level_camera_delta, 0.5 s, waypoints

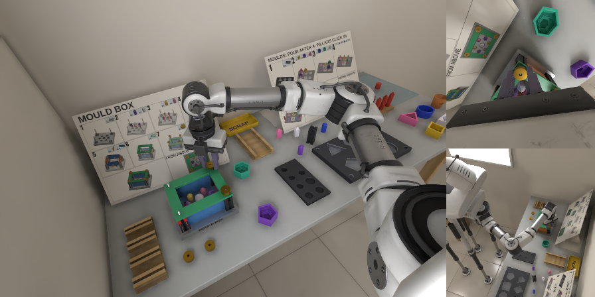R -93 489 471, 0 100 0, 96 0 -27, 26. Base. Camera 597, -7 67 74, 99 11 0

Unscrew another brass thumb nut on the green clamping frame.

R500500500500363500474 B500500500
